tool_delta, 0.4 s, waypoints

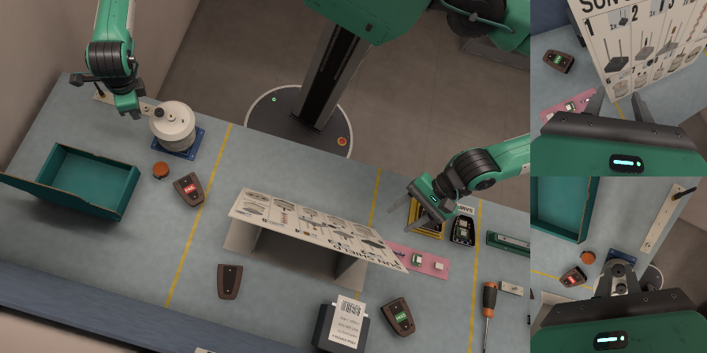R -254 849 458, 1 100 -1, -28 1 96, 24. L 429 828 181, -45 82 -35, -63 -1 78, 50. Base. Camera 1030, 10 94 32, 99 -11 0

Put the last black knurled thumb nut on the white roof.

R420468490500499465476 L500500500 B500500500
